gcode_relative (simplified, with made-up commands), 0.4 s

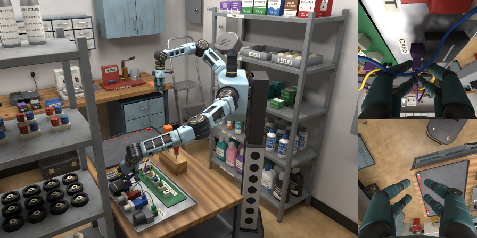R 520 -180 290, 8 4 -100, -44 90 0, 26, tips 18 -21 131, 19 21 131, -19 21 131, -19 -21 131. L 551 508 72, 38 -43 -82, 76 65 1, 9, tips 19 11 129, 19 -14 130, -19 -4 131, -19 5 130. Base. Camera 109 1639 884, 14 -90 -40, -99 -14 -2

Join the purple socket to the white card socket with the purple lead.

T1 G91 G1 X-0.1 Y-0.3 Z0.0 A0.0 B0.0 C0.0 S25.6
T2 G91 G1 X-0.2 Y-0.4 Z-12.1 A0.0 B0.0 C0.0 S0.0
T2 M100 (thumb) -0.7 -3.7 -3.6
T2 M100 (index) 0.0 3.5 -7.8
T2 M100 (middle) 0.0 2.8 -8.5
T2 M100 (ring) 0.0 -2.9 -7.7
